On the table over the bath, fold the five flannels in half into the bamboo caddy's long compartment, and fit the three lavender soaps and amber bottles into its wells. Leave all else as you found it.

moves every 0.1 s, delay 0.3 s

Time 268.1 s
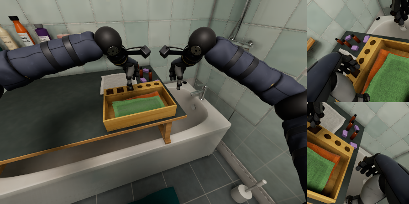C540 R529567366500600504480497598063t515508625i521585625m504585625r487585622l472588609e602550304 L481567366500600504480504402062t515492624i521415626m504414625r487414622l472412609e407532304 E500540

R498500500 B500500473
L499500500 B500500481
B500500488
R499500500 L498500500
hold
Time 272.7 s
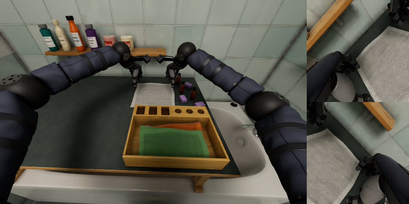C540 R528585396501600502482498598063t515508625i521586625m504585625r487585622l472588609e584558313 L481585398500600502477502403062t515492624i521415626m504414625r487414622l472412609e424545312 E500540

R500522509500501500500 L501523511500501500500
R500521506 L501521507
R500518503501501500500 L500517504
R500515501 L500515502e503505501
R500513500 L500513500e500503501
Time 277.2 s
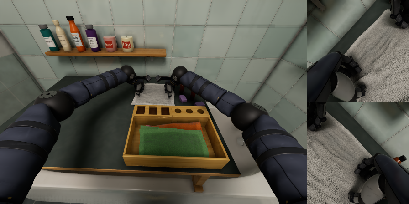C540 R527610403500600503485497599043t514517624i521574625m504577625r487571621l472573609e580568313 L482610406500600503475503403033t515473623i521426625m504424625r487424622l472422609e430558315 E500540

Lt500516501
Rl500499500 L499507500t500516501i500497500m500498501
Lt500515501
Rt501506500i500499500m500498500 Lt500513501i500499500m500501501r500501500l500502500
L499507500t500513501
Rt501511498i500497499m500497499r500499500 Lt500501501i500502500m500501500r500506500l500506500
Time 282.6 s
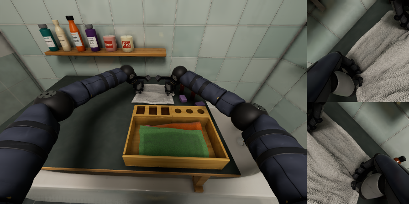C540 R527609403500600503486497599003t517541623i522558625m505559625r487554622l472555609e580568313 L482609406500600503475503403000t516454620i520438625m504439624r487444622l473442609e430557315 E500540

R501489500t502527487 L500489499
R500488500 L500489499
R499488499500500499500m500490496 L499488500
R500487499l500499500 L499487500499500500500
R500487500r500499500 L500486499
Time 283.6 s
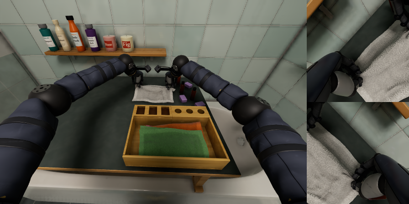C540 R527596403501600501486499599003t517541623i521558626m505559625r487552622l472554609e578561314 L482596405499600501475501403000t516454620i520438625m504439624r487444622l473442609e430551315 E500540

R500480497 L500480497e499487499
R500480496m500492496r500499500l501499500 L500480496
R500479496500499500500m500496499 L501480496499499500500
R500480496l500499500e501487500 L501480496e502495500
R500480496i494480492l500499500 L501480495e499489498
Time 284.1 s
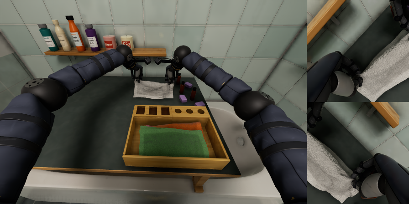C540 R527586401501600501486499599000t516546622i525559626m505550622r487552622l472554609e578556314 L482586404499600501475501403000t516454620i520438625m504439624r487444622l473442609e430545314 E500540

R500480495t503523488r500499500 L500480494
R500480494 L501480494
R501481494499500500500i499478492m500497499l500499500 L501482494
R502482493t506524488 L502483492
R502483490i497478491r500499500 L503482490
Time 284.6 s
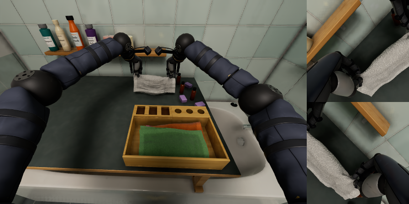C540 R527575399501600501485499599000t513546621i520559626m505550623r487550622l473552609e579551314 L482575401499600501475500403000t516454620i520438625m504439624r487444622l473442609e429540313 E500540

R504483487m500496498l500499500 L504482487499500500500
R505482485t504522488 L505483484
R506483483 L506483482
R507484480499500500500 L506484481
R507484479 L508483479e494487495
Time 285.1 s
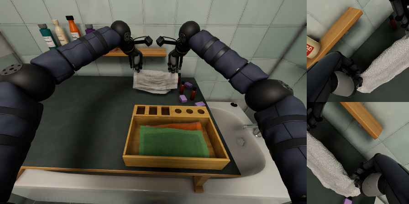C540 R529565393501600500485500599000t513549621i523559627m504551623r487549622l472551609e583547313 L484565395499600500475500403000t516454620i520438625m504439624r487444622l473442609e427535312 E500540

R508483478499500500500 L508483478499500500500
R508484478 L508484478
R507486479e513493494 L508487479
R506490483499500500500e512493494 L506490483
R504492488 L504493488499500500500
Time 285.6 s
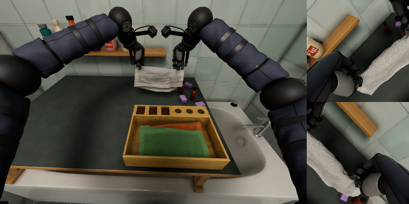C540 R533556381501600499485501599000t512549621i523559627m504551624r487549622l473551609e591544310 L488556384499600499476499403000t516454620i520438625m504439624r487444622l473442609e423529309 E500540

R502495493 L502495493
L501498497
hold
hold
hold
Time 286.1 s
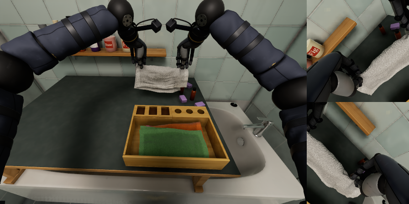C540 R535553375501600499485501599000t512549621i523559627m504551624r487549622l473551609e595542308 L490553378499600499476499403000t516454620i520438625m504439624r487444622l473442609e422527308 E500540

R500500499
B493500500
B479500500
B463500500
B453500500
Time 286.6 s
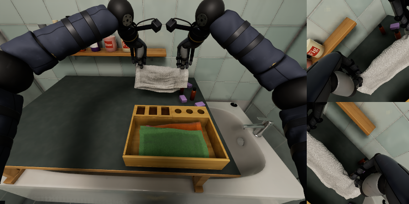C540 R535553375501600498485502599000t512549621i523559627m504551624r487549622l473551609e595542307 L490553378499600498475498403000t516454620i520438625m504439624r487444622l473442609e422527307 E500540

Lt503481490 B450500500
B453500500
B463500500
B478500500
hold
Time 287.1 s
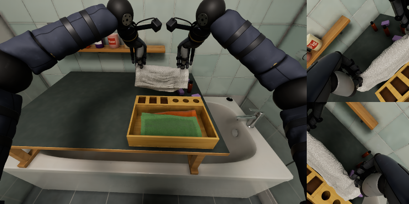C539 R535552375501600500485501599000t512549621i523559627m504551624r487549622l473551609e595542310 L490552378500600500475500403000t516454620i520438625m504439624r487444622l473442609e422527310 E500540

hold
hold
hold
hold
hold
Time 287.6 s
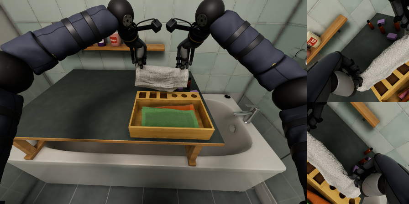C540 R535553375501600498485502599000t512549621i523559627m504551624r487549622l473551609e595542308 L490553378499600499475498403000t516454620i520438625m504439624r487444622l473442609e422527308 E500540

hold
hold
hold
hold
hold
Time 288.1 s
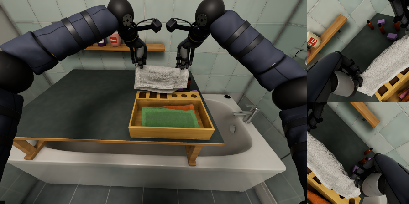C540 R535553375501600499485502599000t512549621i523559627m504551624r487549622l473551609e595542308 L490553378499600499475499403000t516454620i520438625m504439624r487444622l473442609e422527308 E500540

hold
hold
hold
hold
hold
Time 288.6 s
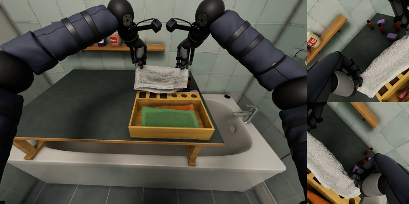C540 R535553375501600499485502599000t512549621i523559627m504551624r487549622l473551609e595542308 L490553378499600499475499403000t516454620i520438625m504439624r487444622l473442609e422527308 E500540

hold
hold
hold
hold
hold
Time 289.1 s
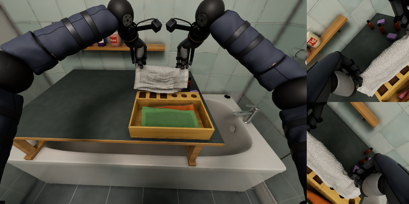C540 R535553375501600499485502599000t512549621i523559627m504551624r487549622l473551609e595542308 L490553378499600499475499403000t516454620i520438625m504439624r487444622l473442609e422527308 E500540

hold
hold
hold
hold
hold
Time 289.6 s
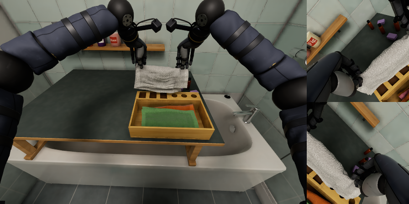C540 R535553375501600499485502599000t512549621i523559627m504551624r487549622l473551609e595542308 L490553378499600499475499403000t516454620i520438625m504439624r487444622l473442609e422527308 E500540

hold
hold
hold
hold
hold
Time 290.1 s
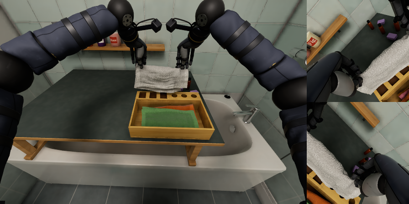C540 R535553375501600499485502599000t512549621i523559627m504551624r487549622l473551609e595542308 L490553378499600499475499403000t516454620i520438625m504439624r487444622l473442609e422527308 E500540

hold
hold
hold
hold
hold
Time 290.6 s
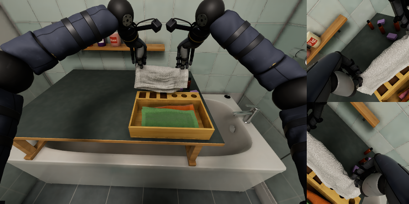C540 R535553375501600499485502599000t512549621i523559627m504551624r487549622l473551609e595542308 L490553378499600499475499403000t516454620i520438625m504439624r487444622l473442609e422527308 E500540

hold
hold
hold
hold
hold
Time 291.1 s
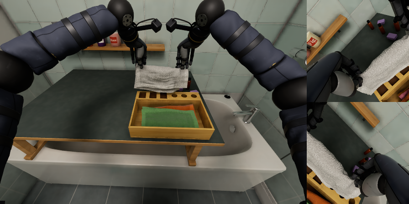C540 R535553375501600499485502599000t512549621i523559627m504551624r487549622l473551609e595542308 L490553378499600499475499403000t516454620i520438625m504439624r487444622l473442609e422527308 E500540

hold
hold
hold
hold
hold
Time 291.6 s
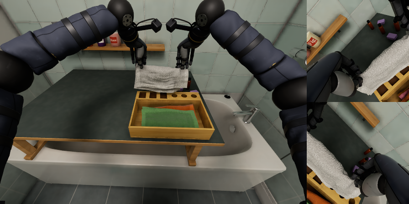C540 R535553375501600499485502599000t512549621i523559627m504551624r487549622l473551609e595542308 L490553378499600499475499403000t516454620i520438625m504439624r487444622l473442609e422527308 E500540

hold
hold
hold
hold
R501500496 L501500496
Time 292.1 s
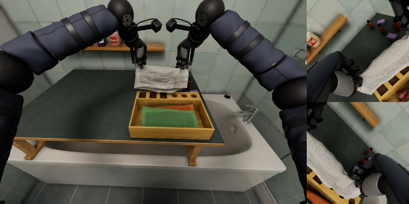C540 R535553375501600499485502599000t512549621i523559627m504551624r487549622l473551609e595542308 L490553378499600499475499403000t516454620i520438625m504439624r487444622l473442609e422527308 E500540

R503499492 L503500492
R505499488 L504500487
R506499484 L506499483
R506498481500499500500 L507500479
R507498478499499500500 L507500477499499500500
R508499478 L507500477
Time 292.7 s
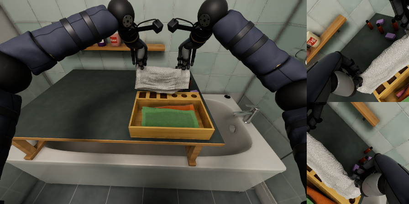C540 R537553371501600499485502599000t512549621i523559627m504551624r487549622l473551609e598543306 L492553374499600499475499403000t516454620i520438625m504439624r487444622l473442609e421527307 E500540

R507499478 L507500478
R507499479499499501500 L507500478499500500500
R506499479 L506500478e498494497
R505499479498500500500 L505501479499500500500e498493496
R505499479 L505501479498499500500
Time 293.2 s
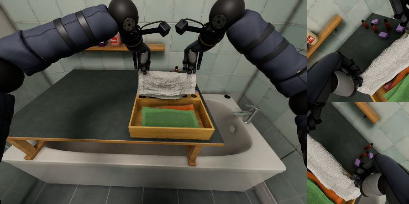C540 R540552360501600498484502599000t512549621i523559627m504551624r487549622l473551609e606545302 L495553361500600498476498403000t516454620i520438625m504439624r487444622l473442609e418526306 E500540

R504499480499499500500 L504501480
R504500480499499500500 L504500480499500500500
R503500480498500500500e510497492 L503501480498500500500
R502499481 L502501481
R501499481498500500500e509494492 L502501481499500500500
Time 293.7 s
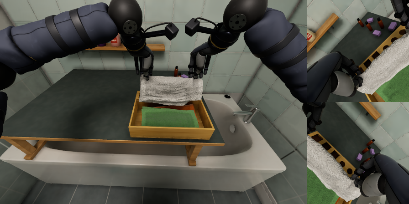C540 R543552348500600496483504598000t512549621i523559627m504551624r487549622l473551609e611545298 L498554350500600496477496403000t516454620i520438625m504439624r487444622l473442609e417523304 E500540

R501500481e508491491 L501501481498500500500
R500500481498500500500e508493492 L500501482
R499500481498500500500e505494494 L499502482498500500500
R499500480498500500500e505492493 L499502481497500500500
R499501480497500500500e508492491 L499503481497500500500
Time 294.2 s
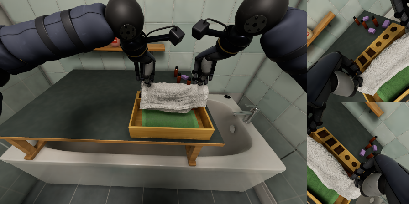C540 R544552338500600494483506598000t512549621i523559627m504551624r487549622l473551609e616542294 L499554339500600493477493403000t516454620i520438625m504439624r487444622l473442609e415522303 E500540

R499502480496500501500e505493493 L500504481497500501500
R499502480496500500500 L500505482496500501500
R500503482496500500500 L499505483496500500500
R499503484497500500500e505496494 L499506485496500500500
R499503487497500500500e505493493 L499506488497500500500
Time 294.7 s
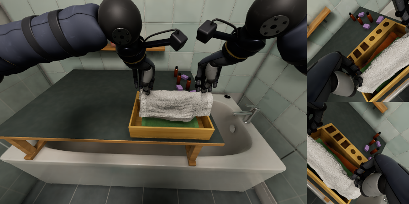C540 R544553326499599488483511598000t512549621i523559627m504551624r487549622l473551609e618538290 L499556329499599488478489403000t516454620i520438625m504439624r487444622l473442609e414521302 E500540

R500503489497500500500e504494494 L500506490498500500500
R500505492e503498496 L500507493498500500500
R500507494498500500500 L500509495498500500500
R499509495 L499510496498500500500
R499511496498499500500 L499512496
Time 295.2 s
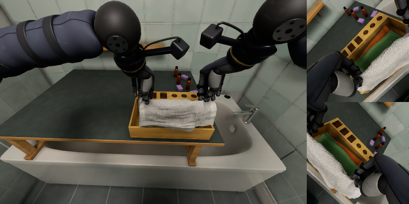C540 R544555319499599483483517597000t512549621i523559627m504551624r487549622l473551609e620536287 L499560321499599483478484404000t516454620i520438625m504439624r487444622l473442609e413523302 E500540

R500512496 L500513496499500500500
R500513497499500500500 L500512497498500500500
R500512498 L500511498
R500510498 L500510498
R500507499 L500507499
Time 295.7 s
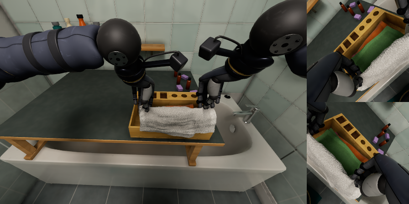C540 R543560316500598480482519597000t512549621i523559627m504551624r487549622l473551609e622539287 L499566319499598480478481404000t516454620i520438625m504439624r487444622l473442609e413526303 E500540

R500505501 L500504501
R500504504 L500502504
R500503507501500500500 L500501506501500500500
R500502509 L500501508502500500500
R501501511502500500500 L500501510502500500500
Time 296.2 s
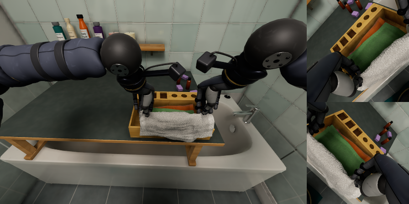C540 R543565316500598480483520597000t512549621i523559627m504551624r487549622l473551609e622541286 L499570319499598479477480405000t516454620i520438625m504439624r487444622l473442609e412528304 E500540

R501501512502500500500 L500501512502500500500
R500502513502500500500 L501501512503500500500
R500502513503500500500 L501501512503500500500e501498500
R501501513503500500500 L500501512502500500500
R501502512502500500500 L500501510502500500500
